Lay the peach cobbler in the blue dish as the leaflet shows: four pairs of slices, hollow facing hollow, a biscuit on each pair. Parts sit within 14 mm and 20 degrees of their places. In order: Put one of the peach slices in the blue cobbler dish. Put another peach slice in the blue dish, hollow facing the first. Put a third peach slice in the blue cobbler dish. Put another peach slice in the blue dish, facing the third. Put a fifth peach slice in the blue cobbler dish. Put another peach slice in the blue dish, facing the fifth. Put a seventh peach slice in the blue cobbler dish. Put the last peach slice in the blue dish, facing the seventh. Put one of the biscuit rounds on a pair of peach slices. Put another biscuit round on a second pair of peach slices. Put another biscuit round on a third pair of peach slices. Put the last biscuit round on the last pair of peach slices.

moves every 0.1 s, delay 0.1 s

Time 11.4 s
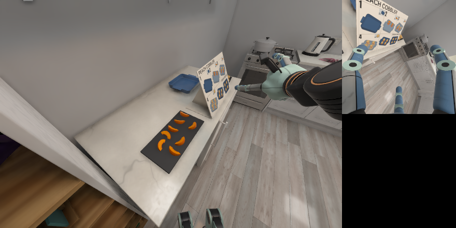C544 R586552346522542588593464493142t500418647i571541647m429541647e541514210

hold
R500498500
R500493500e500493499
R500486500e501486499
R500480500e501481499
R500476500e501481499
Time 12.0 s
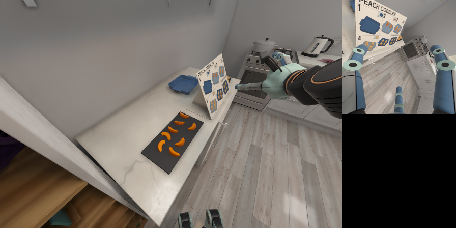C544 R586551347522542588593464493142t500418647i571541647m429541647e541515210

R500473500e501480499
R500477501e501480500
R500480501e501480500
R500480500e501480499
R500478500e500480499
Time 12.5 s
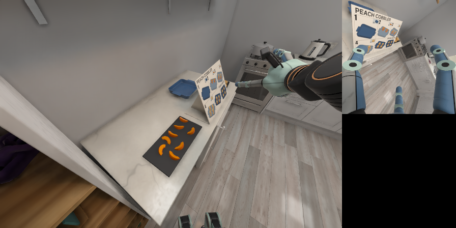C544 R586549348522542588593465493142t500418647i571541647m429541647e542516211

R500478500e501480500
R500480500501500500500e501479500
R500479501e501478500
R500479501e501478500
R500480500e501478500
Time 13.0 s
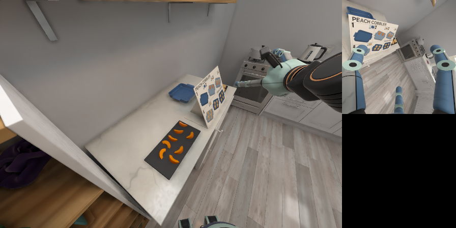C544 R586549348522541589593465493142t500418647i571541647m429541647e542516211

R500485500e502479500
R500491500499500500500e502482501
R500498500
hold
hold
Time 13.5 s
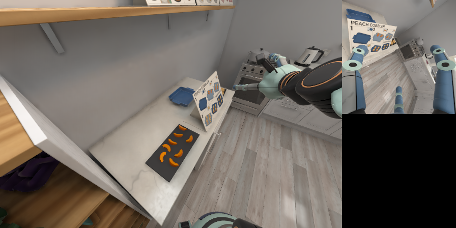C544 R586553349522542588593464494142t500418647i571541647m429541647e543516211

hold
hold
hold
R500500501 B501499501
B501497502
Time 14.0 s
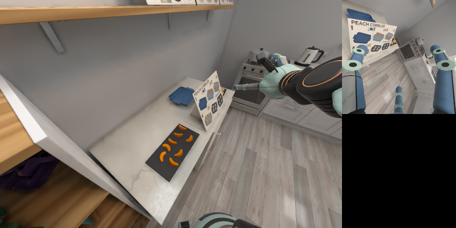C544 R586552349522542588593464493142t500418647i571541647m429541647e543516211

B502494504
B503492506
B503490508
B504488510
B505486511
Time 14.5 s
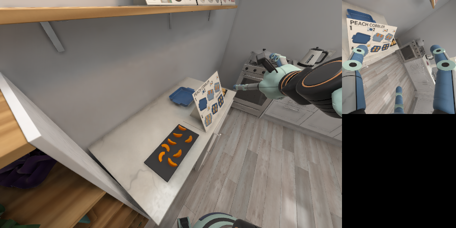C544 R586553349522542588593464493142t500418647i571541647m429541647e542516211

B506484513
B506482515
B507480516
B508478517
B508476519
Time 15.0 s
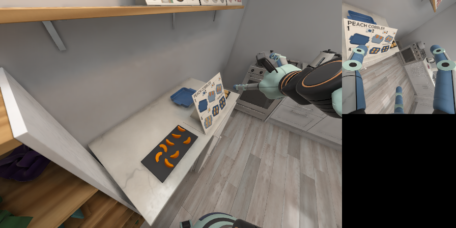C544 R586552349522542588593464493142t500418647i571541647m429541647e541516211

B509474520
B510472521
B511471523
B511470525
B511468526
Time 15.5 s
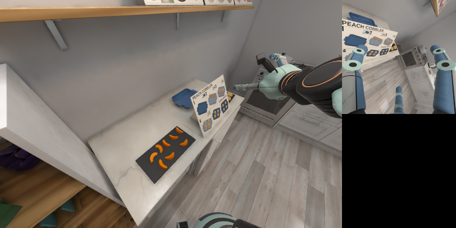C544 R586553349522542588593464493142t500418647i571541647m429541647e541516211

B512466526
B513465527
B513465528
B513464529
B513463530
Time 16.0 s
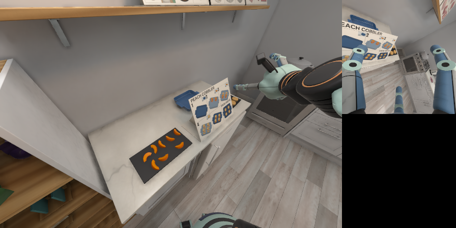C544 R586553349522542588593464493142t500418647i571541647m429541647e540516211

B513463530
B514462530
B515461531
B515461531
B514460531
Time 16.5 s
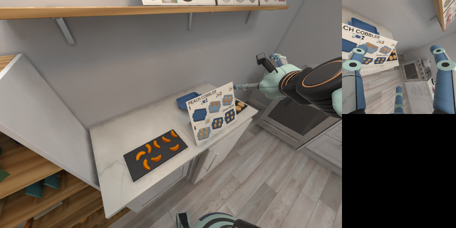C544 R586552349522542588593464493142t500418647i571541647m429541647e540516211

B514460531
B514461531
B515460532
B515460532
B514461531
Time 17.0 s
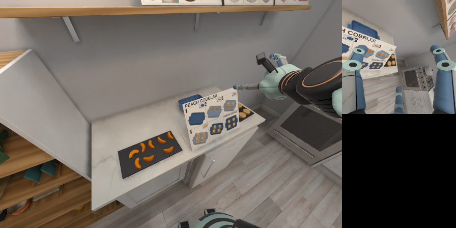C544 R586552349522542588593464493142t500418647i571541647m429541647e540516211

B514462531
B514463530
B514463530
B513464528
B513465528
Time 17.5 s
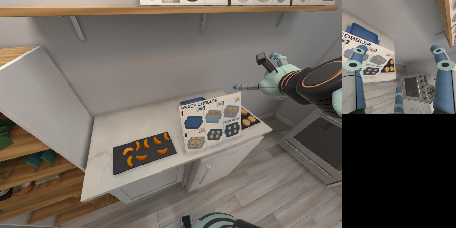C544 R586552349522542588593464493142t500418647i571541647m429541647e540516211

B512466527
B511468526
B511468525
B511470523
B511471523
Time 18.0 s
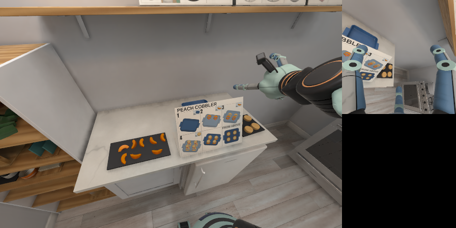C544 R586552349522542588593464493142t500418647i571541647m429541647e541516211

B510473522
B509475520
B508476518
B507478517
B507480516
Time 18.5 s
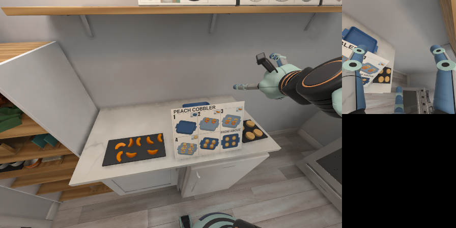C544 R586552349522542588593464493142t500418647i571541647m429541647e541516211

B506482514
B505485512
B505487511
B504488509
B503490507
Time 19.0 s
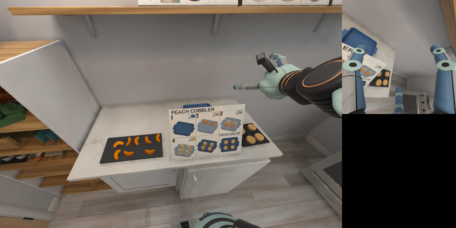C544 R586552349522542588593464493142t500418647i571541647m429541647e542516211

B502493506
B502495504
B501498502
hold
hold
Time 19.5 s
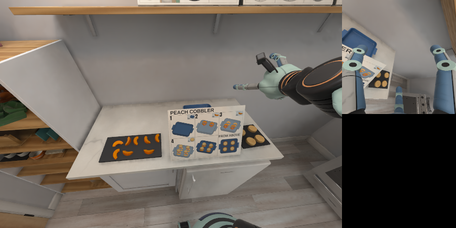C544 R586552349522542588593465493142t500418647i571541647m429541647e542516212

hold
hold
hold
hold
hold
R497501503499499500500t500511500i491495500m509495500
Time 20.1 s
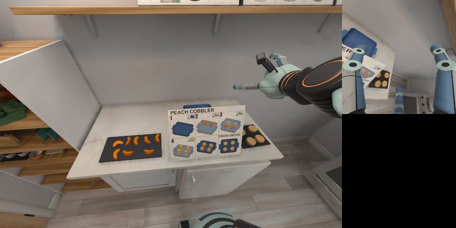C544 R586552349522542588593464493142t500418647i571541647m429541647e543516212

R494503507498497500500t500512500i490494500m510494500
R488506512496494500500t500510499i491495499m509495499
R480509516494491500500t500507499i491495499m509495499
R470512521491488501500t500506500i490494500m510494500
R464513523490486501500t500506500i489494500m511494500
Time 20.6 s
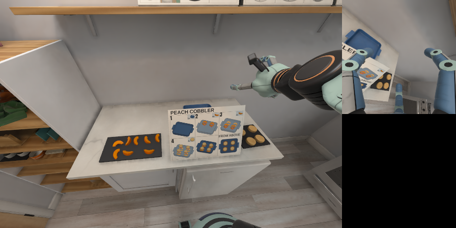C544 R581555353515547587593464504119t500432646i558534647m442534647e546514216

R459513523489485500500t500506500i489494500m511494500
R457514521490484499500t500507500i490494500m510494500
R454515520491484499500t500508500i490494500m510494500
R453516520492484498500t500508500i490494500m510494500
R454516519495485497500t500509500i490494500m510494500
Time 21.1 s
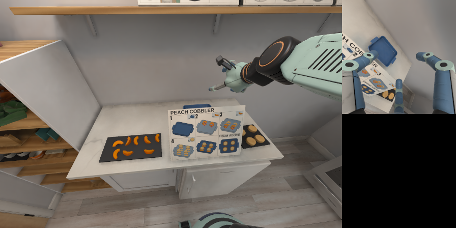C544 R558563365493563577588467535087t500443647i542524647m458524647e554511230

R453517518497486497500t500509500i490494500m510494500
R452517517498486497500t500511500i490494500m510494500
R452518516499487496500t500512500i494497500m506497500
R453518515501488496500t500512500i496498500m504498500
R451520513501487496500t500512500i496498500m503498500
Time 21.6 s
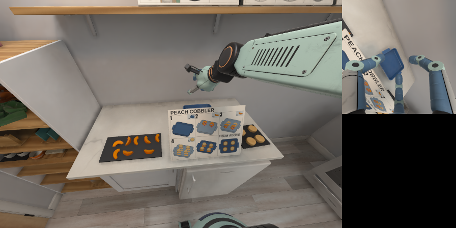C544 R532573374479569569573464558054t500459647i528516647m472516647e557510246

R451521510501488496500t500503499i494497498m506497498
R451523508501488496500t500512496i480489492m520489492
R452524505501488496500t500504499i495497499m505497499
R453526503499488496500t500513497i488493495m512493495
R454529500497488495500t500498502i510506504m490505504
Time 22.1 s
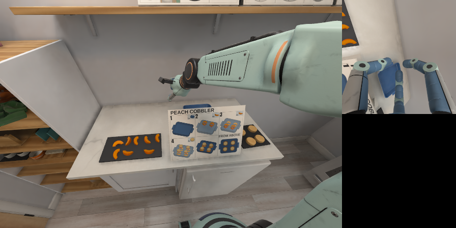C544 R505585379470571564555458572023t500474644i514509643m486509643e552512261

R457532498496488495500
R460534496495488494500i511506504m489506504
R462536494493489493500
R466538491491489491500
R469540489489489490500
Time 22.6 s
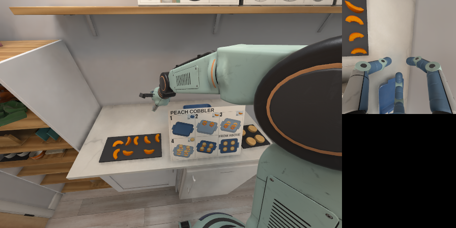C544 R482603377467580551533460585039t500472646i524514646m476514646e542518275

R472540488488490490500
R475541486487491489500
R479541483486491488500
R482541482486491487500
R485540481486492487500
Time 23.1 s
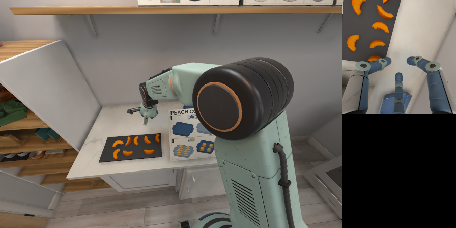C544 R468626369478594525509477597040t500472646i524514647m475514647e528528289

R488538481487493487500
R492533484489495489500
R496526488492496492500
R499517493496498495500
R499509497
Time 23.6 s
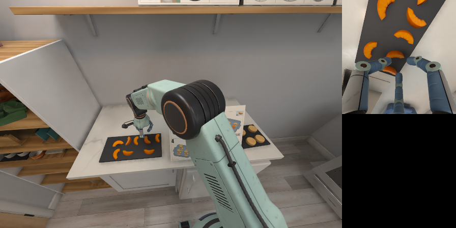C544 R463645359498600502494498600040t500472646i524514647m475514647e515542298

R500505498499500500500
R500503499
hold
hold
hold
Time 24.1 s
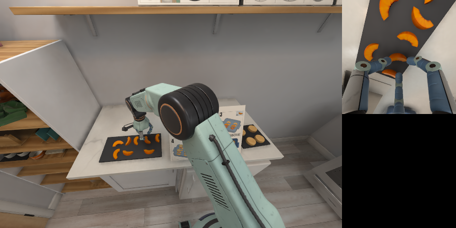C544 R463648358500600500494500600040t500472646i524514647m475514647e514544299

R500502500
R500504500
R500505499
R501505499500499500500
R501505499
R500505499
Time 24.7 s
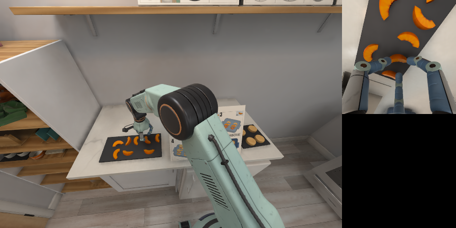C544 R463650357500600500493500600040t500472646i524514647m475514647e513544300

R500506499
R500506498500499500500
R500505499
R500505499
R501506499
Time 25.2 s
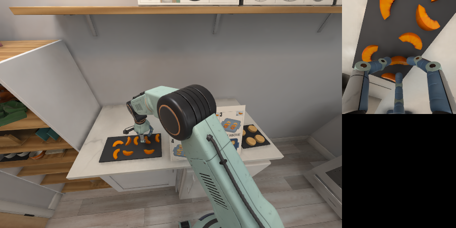C544 R463653357500600500492500600040t500472646i524514647m475514647e513545300

R500506499
R500505500
R500505500
R500506500
R500506500
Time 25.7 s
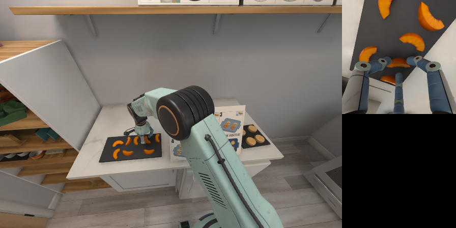C544 R464656356500600500492500600040t500472646i524514647m475514647e512546301

R500506500
R500506500
R500505500
R500504500
R500503500
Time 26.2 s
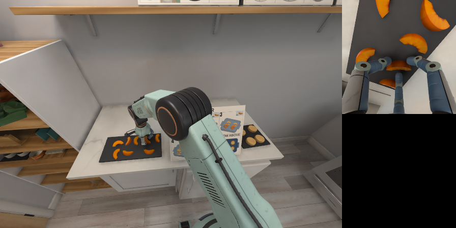C544 R464660356500600500492500600040t500472646i524514647m475514647e511548302

R500503500
R500504501
R500504501
R500500500
hold
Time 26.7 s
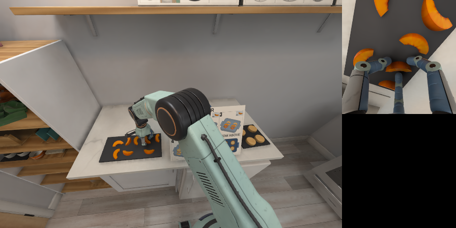C544 R464661357500600500492500600040t500472646i524514647m476514646e511549302

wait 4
R500499500500500499500
R500498499t500505500i496498500m504498500
R499498499t500509500
Rt500504500i496498500m504498500
Rt500504500i496497500m504498500
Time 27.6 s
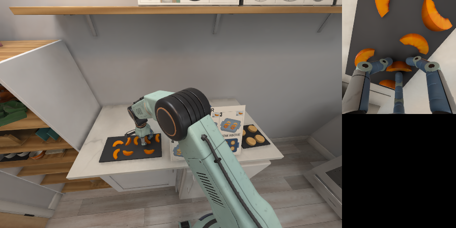C544 R463660356501600500492500600033t500477646i522513647m478512646e511548302

Ri496497500m504498500
Rt500501500i498499499m502499499
Rt500502500i497499499m503499499
Rt500501500
Ri498499500m502499500
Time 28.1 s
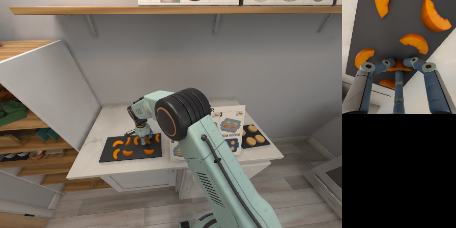C544 R463660356501600500492500600024t500480646i517510646m482510646e511548302

hold
Rt500501499i498499499
Rt500502499m502499499
hold
hold
R501500502500494500500
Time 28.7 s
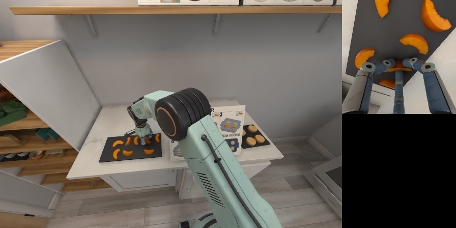C544 R463660356501600500492500600021t500482646i516509646m483510646e511548302

R502500504500488500500
R502501506500482500500
R501501508500476500500
R502500510500472500500
R502500512500468500500
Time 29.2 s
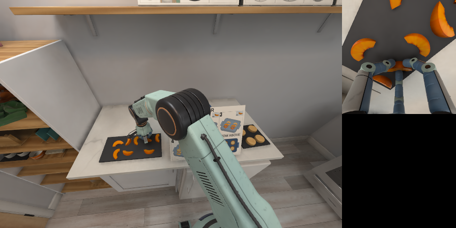C544 R464660359500600500466500594021t500482646i516509645m484510646e511549303

R502500513501466500500
R502500513501466500500
R503501511500470499500
R502501510500474499500
R501500507500483500500
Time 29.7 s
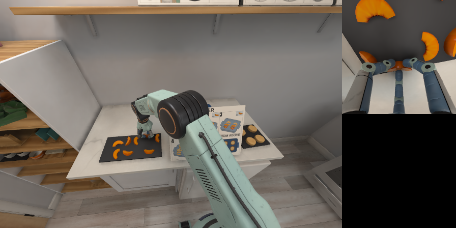C544 R465660365500600500418500557020t500482646i516509645m484510646e512553306

R501500504500490500500
R500500502500495500500
R500500501500498500500
hold
hold
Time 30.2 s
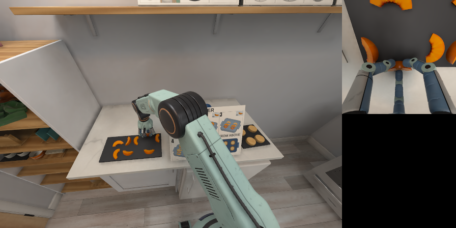C544 R466660368500600500409500541020t500482646i516509645m484510645e512554307

Rm501499500
R500501500499500500500t500498500i501501500m499500500
R499502503491499499500t500494501i504503501m496502501
R499503506483498498500t500492501i507504501m494504501
R499504506479498498500
R500504504480498498500t500505500i497498500m504498500
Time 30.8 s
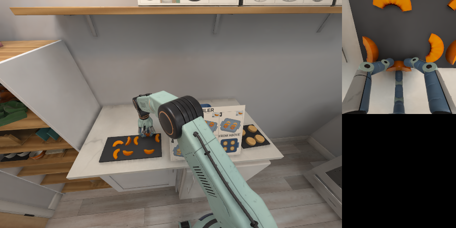C544 R465661368502599487408507539029t500477646i519511646m481511646e511562312

R501503501487498499500t500505500i496498500m504497500
Rt500505500m504497500
R501500499499500500500t500504500i496498500m504498500
Rt500503499i497498499m504498498
Rt500503499i496498499m505497498
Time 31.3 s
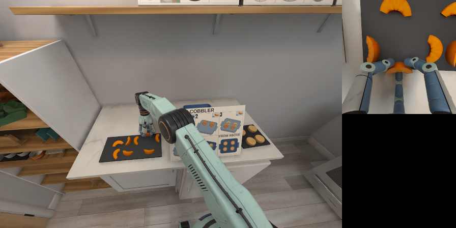C544 R466661369504595468408516535026t500480647i518511647m482511647e509578318

R499500501t500504499
R499498500
R500495499t500503499
R501491499
R501489498
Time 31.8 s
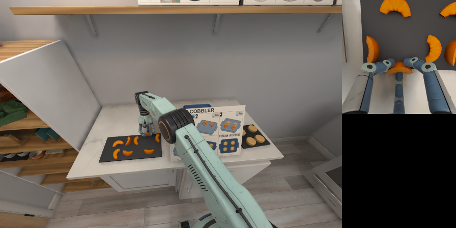C544 R466660369504595468408516535024t500481647i518510647m482511647e509578318

R500488495
R500488493
R501491493
R501494494
Rt500503499
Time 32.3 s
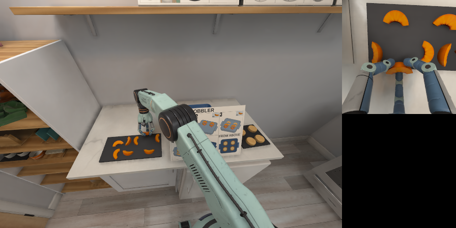C544 R466655366504595468408516535024t500481647i518510647m482511647e510571316

hold
R500500500
hold
R500499501
R501496504502503501500
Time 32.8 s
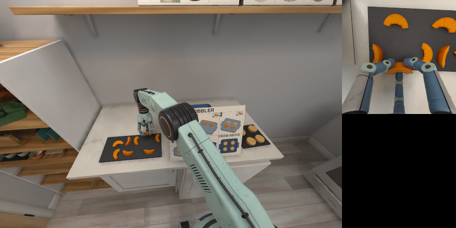C544 R466654365504595468408516535024t500481647i518510647m482511647e510570315

R502493508506506502500
R505489515511511503500
R507487522515517505500
R510484527517522507500
R514482530519525509500
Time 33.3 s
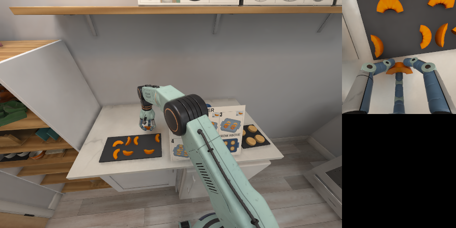C544 R468650372495598483415505552024t500481647i518510647m482511647e515560313

R518481532520527511500
R520481532520528512500
R522482532518529513500
R523482533516529514500
R524484535514530515500
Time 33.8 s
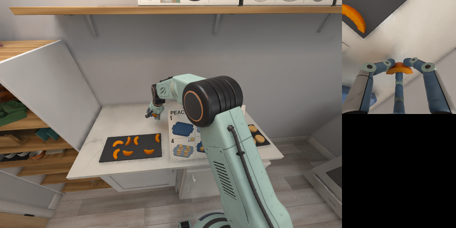C544 R478639393477593529459464584024t500481647i518510647m482511647e527542306

R527487537513531517500
R529490538511531519500
R531493538508530520500
R533496536504530520500
R534499534502530520500
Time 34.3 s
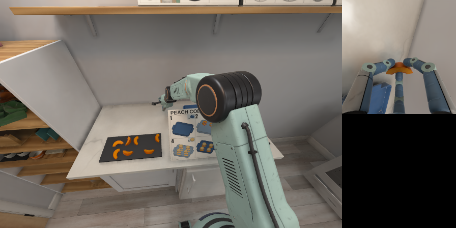C544 R493632414474576560525445580024t500481647i518510647m482511647e535539306

R536501531499530521500
R538503525495530521500
R541504521492530520500
R541506517489530519500
R540508514486530518500
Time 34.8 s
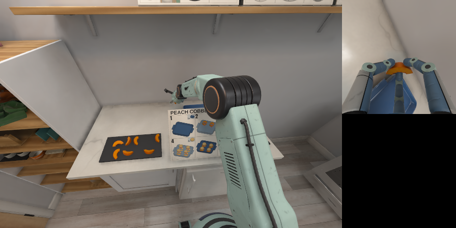C544 R514634429484574566581472551024t500481647i518510647m482511647e541544312

R539510512484530517500
R537511510483530515500
R536513509481531513500
R534515506481530511500
R531517502482528509500
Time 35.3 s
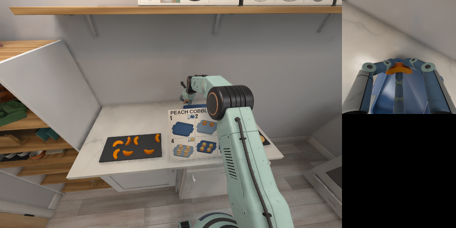C544 R533639434493587548600505505024t500481647i518510647m482511647e547556322

R526517498484524507500
R521518496486520505500
R513516496491513502500
R506513497495507501500
R502508498
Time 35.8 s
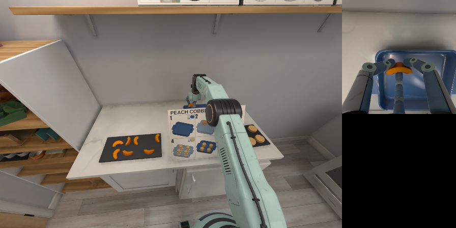C544 R546649432498597524591512461024t500481647i518510647m482511647e552575330

R501504500
hold
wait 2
R500501500
R500503500
R500504500
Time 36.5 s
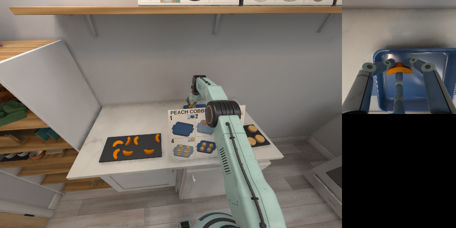C544 R547651432498597523591512460024t500481647i518510647m482511647e552577331

R499505501
R499506501
R500506500500501500500
R500505500
R500505500
